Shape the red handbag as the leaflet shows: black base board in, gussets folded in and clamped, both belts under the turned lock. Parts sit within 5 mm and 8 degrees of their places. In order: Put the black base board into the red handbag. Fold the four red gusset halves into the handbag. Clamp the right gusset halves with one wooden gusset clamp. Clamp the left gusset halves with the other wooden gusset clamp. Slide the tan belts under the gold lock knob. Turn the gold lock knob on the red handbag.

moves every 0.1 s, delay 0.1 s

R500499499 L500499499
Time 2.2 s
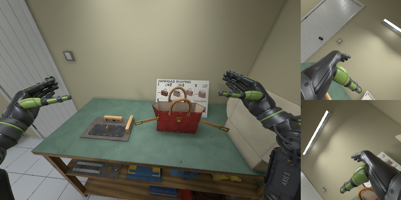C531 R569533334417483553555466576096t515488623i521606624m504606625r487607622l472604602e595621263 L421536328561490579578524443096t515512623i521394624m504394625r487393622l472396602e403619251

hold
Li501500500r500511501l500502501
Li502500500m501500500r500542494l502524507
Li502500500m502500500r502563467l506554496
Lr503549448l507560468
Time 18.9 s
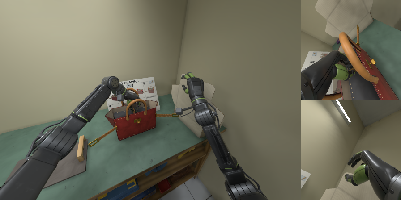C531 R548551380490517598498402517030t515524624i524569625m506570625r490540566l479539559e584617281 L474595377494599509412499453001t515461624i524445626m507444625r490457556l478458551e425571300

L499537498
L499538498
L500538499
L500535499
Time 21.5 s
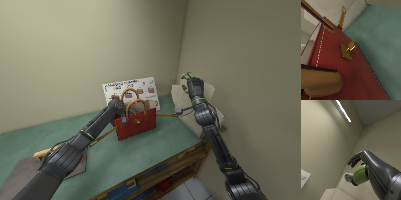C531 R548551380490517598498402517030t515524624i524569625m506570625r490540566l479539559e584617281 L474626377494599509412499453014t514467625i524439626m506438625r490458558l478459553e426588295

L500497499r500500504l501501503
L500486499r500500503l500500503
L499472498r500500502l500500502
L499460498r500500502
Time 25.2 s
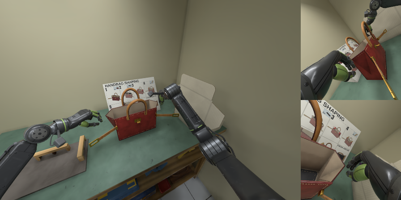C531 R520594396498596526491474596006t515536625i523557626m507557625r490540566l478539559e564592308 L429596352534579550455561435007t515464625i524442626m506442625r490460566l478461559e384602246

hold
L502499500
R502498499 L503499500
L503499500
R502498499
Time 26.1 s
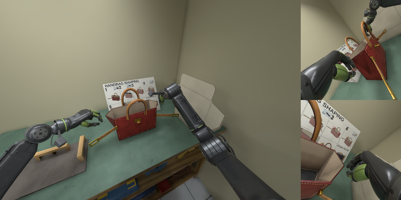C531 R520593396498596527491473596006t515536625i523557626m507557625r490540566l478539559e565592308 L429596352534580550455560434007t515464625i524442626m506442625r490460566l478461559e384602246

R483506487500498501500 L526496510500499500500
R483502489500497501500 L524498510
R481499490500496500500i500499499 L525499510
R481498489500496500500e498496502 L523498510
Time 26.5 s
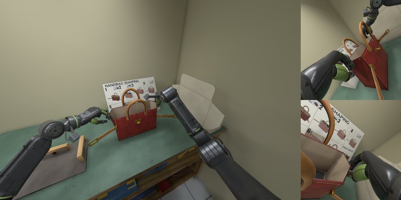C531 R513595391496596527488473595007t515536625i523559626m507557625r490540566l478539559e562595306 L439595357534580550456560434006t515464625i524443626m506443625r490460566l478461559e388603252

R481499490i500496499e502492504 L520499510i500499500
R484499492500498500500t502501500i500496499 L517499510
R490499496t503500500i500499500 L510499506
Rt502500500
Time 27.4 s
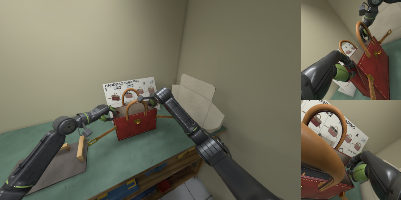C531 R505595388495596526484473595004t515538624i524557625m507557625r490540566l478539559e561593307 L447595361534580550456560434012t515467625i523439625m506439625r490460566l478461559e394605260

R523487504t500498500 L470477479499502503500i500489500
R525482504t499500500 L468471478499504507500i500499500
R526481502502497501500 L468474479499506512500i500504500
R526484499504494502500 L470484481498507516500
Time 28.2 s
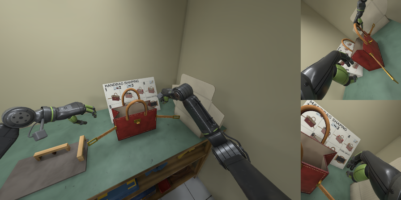C531 R523588388488593534473464589006t515536624i524557625m507557625r490540566l478539559e576594304 L421586346514589544430540441037t515479625i524427626m506428625r490460566l478461559e378589250

R513516487507490502500 L481527486497508517500
R511521488506491502500 L482530485497508517500
R507525492504493502500 L482532485498509517500
R504525495502496501500 L483533484498508516500
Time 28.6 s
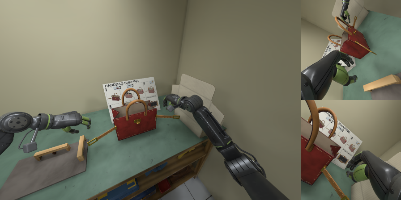C531 R528595383481589541462455581006t515536624i524557625m507557625r490540566l478539559e587602295 L411599340496592540416518450037t515479625i524427626m506428625r490460566l478461559e375587245

R502522498 L486528487498507513500
R501517499 L490520490499505510500
R500509499 L494510494500503506500
hold
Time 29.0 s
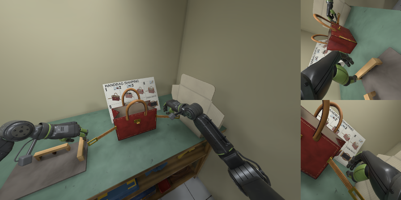C531 R529604382480589541461454580006t515536624i524557625m507557625r490540566l478539559e589606290 L405610335483590539409501458037t515479625i524427626m506428625r490460566l478461559e374586239

hold
hold
L501508498500499500500t501495499i500502499m500502499
L501517497500498500500t501491498i500504499m500504499r500500498l501499498
L501521497500498500500t500497500i500501500m500501500r500500499l501500500
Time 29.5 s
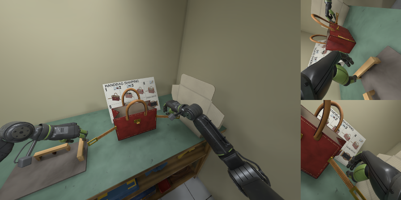C531 R528604382480589541461454580006t515536624i524557625m507557625r490540566l478539559e589607290 L405612335482590539409501458035t515478625i524428625m506428625r490460566l478461559e373586238

L501520498t500496499i500502500m500502500r500500499l500500499
L501517499500499501500t500504501i500500501m500499501r500500501l500500501
L501513499
L501507499
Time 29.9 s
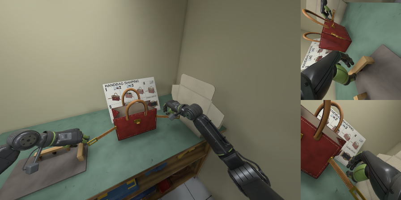C531 R528604382480589541461454580006t515536624i524557625m507557625r490540566l478539559e589607290 L405621334481590539410500456027t515473624i524430625m506430625r490460565l479461559e374588236

hold
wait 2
Lt500494500i500506500m500506500
hold
Lt500494500i500507500m500506500
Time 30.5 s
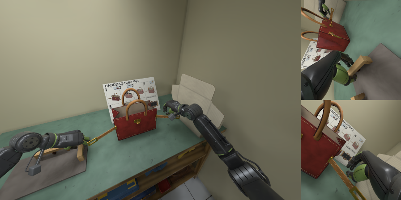C531 R528604382480589541461454580006t515536624i524557625m507557625r490540566l478539559e589607290 L405623334481590539410500456029t515475625i524431626m506431626r490460566l479461559e374589236

Lt500495500i500507500m500506500
Lt499500500i500502500m500506500
Lt500495499i499504499m500503499
Lt501485496i499507498m500505497r500500498l500500498
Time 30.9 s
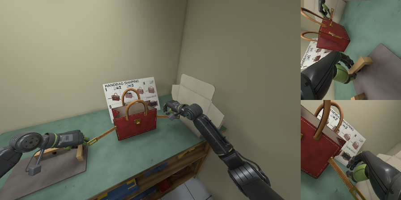C531 R528604382480589541461454580006t515536624i524557625m507557625r490540566l478539559e589607290 L405623334481590539410500456019t515472625i524438626m506438626r490460566l479461559e374589236

Lt502477492i498511496m500508495r500500497
L501491499t502475491i498512496m500510495r500500497l501500497
L501476499i498513495m499512495r500500497
L502462503r500500497l501499498
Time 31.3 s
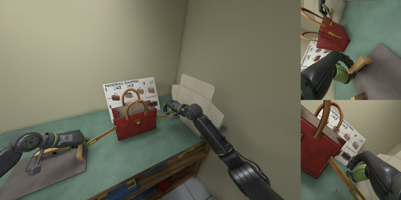C531 R528604382480589541461454580006t515536624i524557625m507557625r490540566l478539559e589607290 L405622334481590538410500456016t515469624i524438626m507437625r490460563l479461557e374588236

L505453509r500500497l500500498
L508450515t503476492r500500497l500500498
L510450520500501500500
L514452523r500499497l500499498
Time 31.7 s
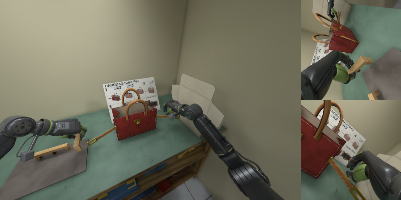C531 R528604382480589541461454580006t515536624i524557625m507557625r490540566l478539559e589607290 L407603338481590539410500456016t515470624i524439626m506438625r490460560l479460554e375585244

L520454523
L527458521
L533462520501501501500r499499499l500499499
L538466520
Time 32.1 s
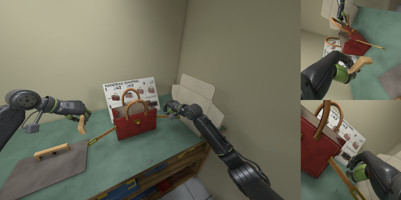C531 R528604382480589541461454580006t515536624i524557625m507557625r490540566l478539559e589607289 L415584348482590539410500456016t515470625i524439626m506438625r490459557l479460552e381581263

L541469520500501500500
L542470519r500498499l500499499
L542471519
L542471519
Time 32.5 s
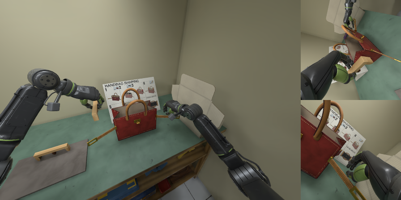C531 R528604382480589541461454580006t515536624i524557625m507557625r490540566l478539559e589607289 L431571357482590538409500458016t515470625i524439626m506438625r490458556l478458551e392574280

L542471518501501500500
L542471518
L542471519
L542471519500501500500
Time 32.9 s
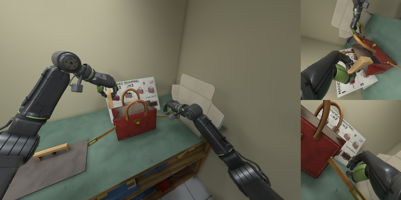C531 R528604382480589541461454580006t515536624i524557625m507557625r490540566l478539559e589607289 L449559365482590539409500459016t515470625i524439626m506438625r490457556l478458551e405564293

L542471519
L543476519501501500500
L545483519
L545496519
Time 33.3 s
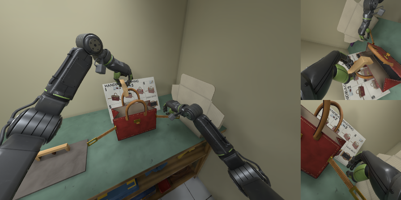C531 R528604382480589541461454580006t515536624i524557625m507557625r490540566l478539559e589607289 L468548374482591538409499460016t515470625i524439626m506438625r490457556l478458551e423551301

L544511518501501500500
L540526516
L534536512
L529542510e513517502
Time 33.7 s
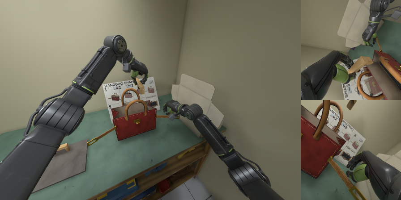C531 R528604382480589541461454580006t515536624i524557625m507557625r490540566l478539559e588607289 L487552383482591539408499460016t515470625i524439626m506438625r490457556l478458551e439547303

R499498499 L526544508e507513501
L522539506t504476491e506508501
L518532505e508504501
R500499499501500500500 L512520503e506501500
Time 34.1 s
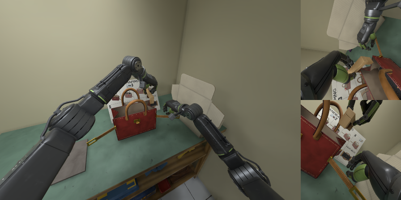C531 R528604382480589541461454580006t515536624i524557625m507557625r490540566l478539559e588606289 L499570387482590539408499460016t515470625i524439626m506438625r490457556l478458551e444552304

L504509500
hold
hold
hold
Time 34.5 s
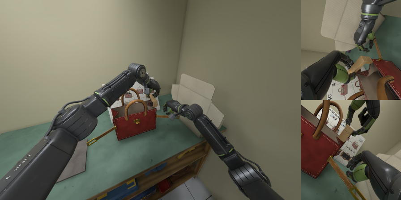C531 R528604382479589542461454579006t515536624i524557625m507557625r490540566l478539559e588607289 L502575388482590539408499460016t516470624i524438626m506438625r490457556l478458551e445552304

hold
hold
L498499498
hold
hold
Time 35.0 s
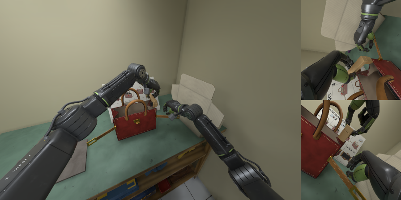C531 R528604382479589542461454579006t515536624i524557625m507557625r490540566l478539559e588607289 L502575388482590539408499460016t516470624i524438626m506438625r490457556l478458551e445553304

L499498498
hold
L499499497
L500506496499500500500e500499501
L501513495498500501500
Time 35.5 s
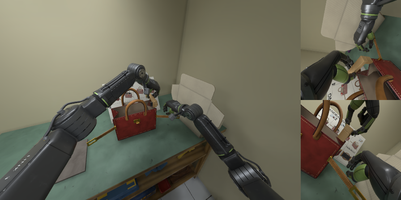C531 R528604382479589542461454579006t515536624i524557625m507557625r490540566l478539559e588607289 L502576388482590539408499460016t516470624i524438626m506438625r490457556l478458551e444553304

L501515496
L501515497e498505500
L499513498e497504500
L498511498e499507501
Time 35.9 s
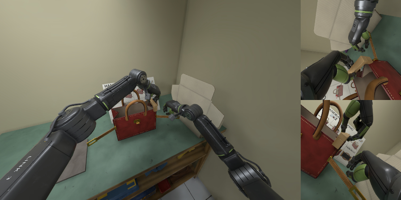C531 R528605382479589542461454579006t515536624i524557625m507557625r490540566l478539559e588607289 L502583387481591538408498460016t516470624i524438626m506438625r490457556l478458551e443555304

L499511498
L499506499
L499504499
hold
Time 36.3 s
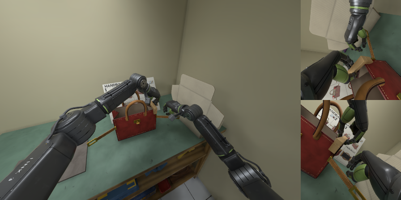C531 R528605382479589542461454579006t515536624i524557625m507557625r490540566l478539559e588607289 L502587387482591538408498460016t516470624i524438626m506438625r490457556l478458551e442558304

hold
Lt501487496i499507498m500505498
Lt500499500i500501500m500501500
Lt500502500i500498500m500498500
Lt500503500i500496500m500496500
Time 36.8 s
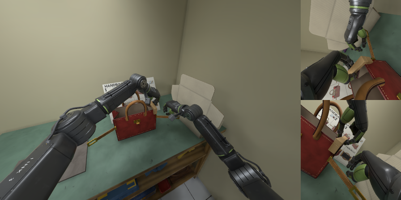C531 R528605382479589542461454579006t515536624i524557625m507557625r490540566l478539559e588607289 L502588387482591538408498460019t516472625i524438626m506438626r490457556l478458551e442558304

Lt500506500i500491500m500492500r500501502l500501501
Li500493500r500504504l501503503
Lt500502500i499496500m500497500r500501505l501503504
Li499500500r500501503l501501505
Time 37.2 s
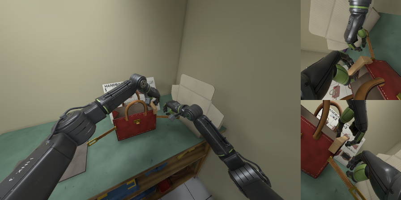C531 R528605382479589542461454579006t515536624i524557625m507557625r490540566l478539559e588607289 L502588387482591538408498460032t515477625i524430626m506430626r490459559l478460553e442558304

L499491498r500499504l500500504
L499479498l501501503
L499472498r500500503l500500502
L499472498r500500502l500500502e507479500
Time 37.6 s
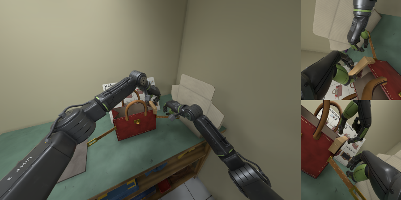C531 R528605382479589542461454579006t515536624i524557625m507557625r490540566l478539559e588607289 L502582387482591538408498460031t516477625i523430626m506430626r490459563l479461558e443556304

L499479499e507480500
L499489499r500501501e503488499
Lr500501501e502497500
Lr500501501
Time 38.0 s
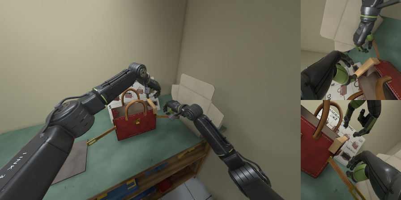C531 R528604382479589542461454579006t515536624i524557625m507557625r490540566l478539559e588607289 L502575387482591538408498461031t516477625i523430626m506430626r490459565l478461559e444549304

hold
hold
L485499493499496499500t499503500i500497500m500497500
L470499487499492498500
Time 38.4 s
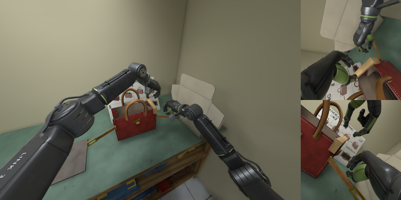C531 R528604382479589542461454579006t515536624i524557625m507557625r490540566l478539559e588607289 L502575387482591537408498460031t515477625i523430626m506430626r490460566l478461559e444548304

L457499483499490497500
L452498480499488497500t500501500
L449499479499487497500
L450499479499487497500
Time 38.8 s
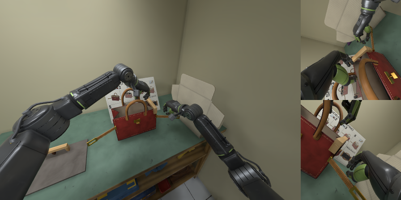C531 R528604382479589542461454579006t515536624i524557625m507557625r490540566l478539559e589607289 L484575379480592533416501446037t515479625i523427626m506427626r490460566l478461559e425551301

L450499479498487497500e458503482
L450501480498487496500e458502478
L450503479498486496500
L451504479498485497500
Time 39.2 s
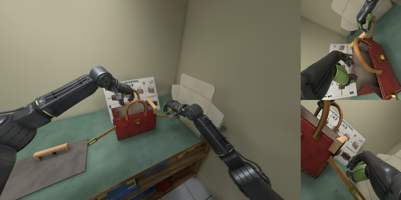C531 R529604382479589542461454579006t515536624i524557625m507557625r490540566l478539559e589607289 L462576371479594528428505430037t515479625i523427626m506427626r490460566l478461559e405553293

L452507479498485497500
L452508479498485496500
L452511478498484496500
L453512478498483496500
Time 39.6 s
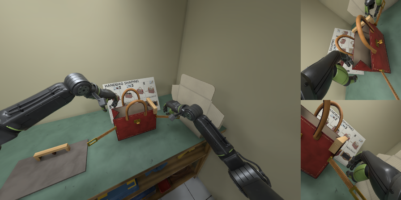C531 R529605382479589542461454579006t515536624i524557625m507557625r490540566l478539559e589607289 L441579362479596521446506416037t515479625i523427626m506427626r490460566l478461559e390557281

L454515478498483496500
L455516478498482496500e477503467
L456517479498482496500
L456516479499482496500
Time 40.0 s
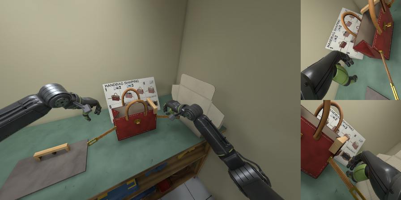C531 R529604382480589542461454579006t515536624i524557625m507557625r490540566l478539559e589607289 L422586352481597513471507405037t515479625i523427626m506427626r490460566l478461559e379559267

L456517479499482496500
R500499499 L456518478498483496500
L456518478498483495500
L457518479498482496500
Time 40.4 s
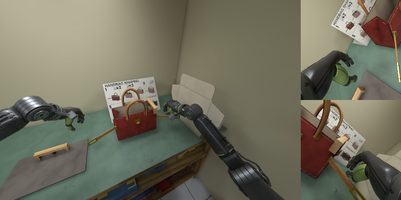C531 R529604382480589542461454579006t515536624i524557625m507557625r490540566l478539559e589607289 L402594343485599506497506400037t515479625i523427626m506427626r490460566l478461559e372561252

L457518480498482496500
L457518480498482496500
L457518480498483496500
L459518480499483496500
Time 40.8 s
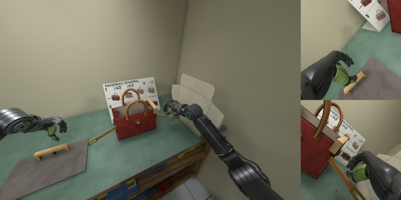C531 R529604382480589542461454579006t515536624i524557625m507557625r490540566l478539559e589607290 L384603334491600501524503403037t515479625i523427626m506427626r490460566l478461559e368561239

L466515483499486497500
L475511488499489498500
L487505494
L496500497500498500500
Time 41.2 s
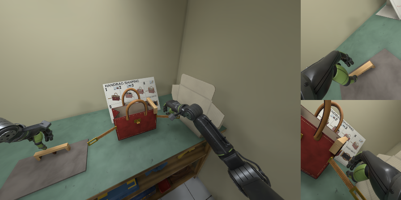C531 R529604382480589542461454579006t515536624i524557625m507557625r490540566l478539559e589607290 L370609328496600498542500409037t515479625i523427626m506427626r490460566l478461559e368561232

hold
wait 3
L502498500
L503498501
hold
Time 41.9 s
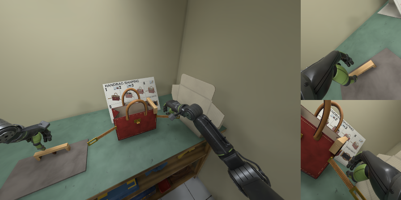C531 R529604382480589542461454579006t515536624i524557625m507557625r490540566l478539559e589607290 L370609328496600498542500409037t515479625i523427626m506427626r490460566l478461559e367561231

hold
hold
L502508499t500496499i500503499m500502499
L502517500501499500500t501491499i500505499m500504499r500500499l501500499
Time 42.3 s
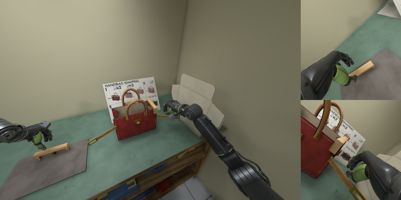C531 R529604382480589542461454579006t515536624i524557625m507557625r490540566l478539559e589607290 L370609328496600498542500409037t515479625i523427626m506427626r490460566l478461559e367561231

L502520500t500496500i500502500m500502500r500499500l501500500
L501519500501499500500t500493498i500504499m500503499r500499498l500500499
L501516499t499504500i500499500m500499500r500500501l500500501
L501512499
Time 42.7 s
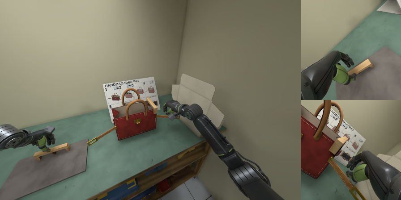C531 R529604382480589542461454579006t515536624i524557625m507557625r490540566l478539559e589607290 L370617329496600499543501410026t515472624i523431625m506431625r490459565l479461559e368562232

L501506499t500505501
hold
L501499499
hold
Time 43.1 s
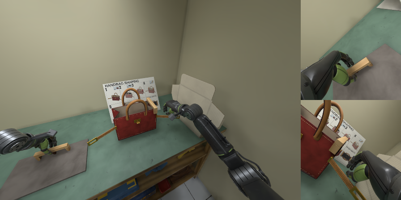C531 R529604382480589542461454579006t515536624i524557625m507557625r490540566l478539559e589607290 L370621329496600499544501410032t515477624i523430625m506429625r490460566l479461560e368563232

Lt500495500i500504500m500504500
hold
Lt500495500i500504500m500504500
Lt500496500i500504500m500504500
Lt500497500i500504500m500504500
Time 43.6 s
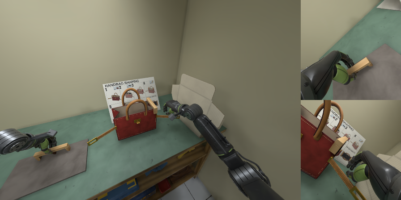C531 R529604382480589542461454579006t515536624i524557625m507557625r490540566l478539559e589607290 L370621329496600499544501410022t515471624i523434625m506434625r490460566l479461560e368563232

Lt500497500i500504500m500504500
Lt500497499i500501500m500501500
Lt501488496i499504498m500504498r500500498l500500498
Lt502480493i499508497m500508496r500500497l501500497
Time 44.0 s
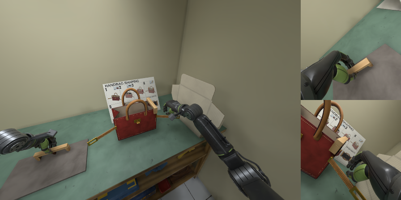C531 R529604382480589542461454579006t515536624i524557625m507557625r490540566l478539559e589607290 L370621329496600499544501410019t515470624i524436626m506436625r490460566l479461560e368563232

Lt502479493i499510497m500510496r500500497
L501496499i499511497r500500497l501499497
L501484499m499510496r500500497
L502470500500501501500r500500497l500500498
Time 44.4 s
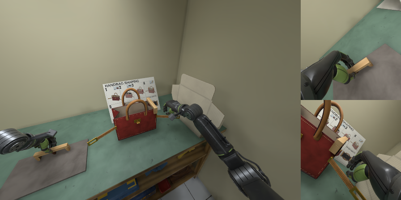C531 R529604382480589542461454579006t515536624i524557625m507557625r490540566l478539559e589607290 L370620328496600499544501410017t515468624i524437625m507436625r490460562l479460556e368563232

L508458501500504501500r500500497l500500498
L514452503500509500500
L520450504500513500500r500499497l500499498e499492506
L524452505500516500500e501492510
